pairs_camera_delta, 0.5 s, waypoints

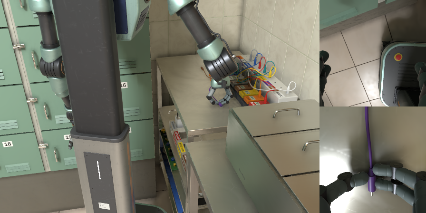R 283 -11 1554, 5 90 43, 97 -14 18, 7, tips 0 -14 130, 12 8 131, -12 10 131. L -401 217 1746, 3 79 62, 98 11 -19, 126, tips 0 75 145, 12 -74 147, -12 -74 147. Base. Camera 1641, -3 -87 -49

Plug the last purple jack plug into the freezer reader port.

R: position x=+0 y=+1 z=+0 rotation rx=+0.1 ry=+0.1 rz=+0.0 grip=-7 thumb thumb_x=+0 thumb_y=+9 thumb_z=-6 index index_x=+0 index_y=-7 index_z=-5 middle middle_x=+0 middle_y=-9 middle_z=-5 | L: position x=+0 y=+0 z=+0 | base forward=+0 left=+0 turn_left=+0.0
